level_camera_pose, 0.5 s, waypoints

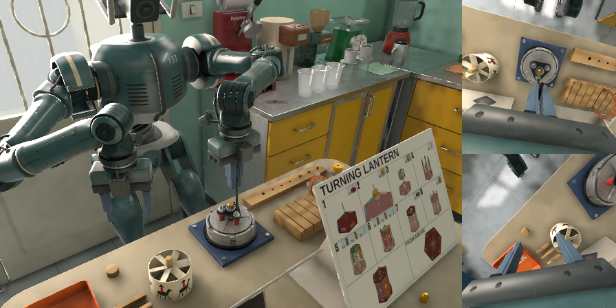R -209 480 565, 1 100 0, 99 -1 11, 68. L 12 462 656, 1 100 1, 81 -1 59, 5. Base. Camera 1456, 0 51 86, 100 -1 0
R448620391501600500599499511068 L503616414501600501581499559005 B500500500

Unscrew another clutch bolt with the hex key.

L503618414501600501581499559000
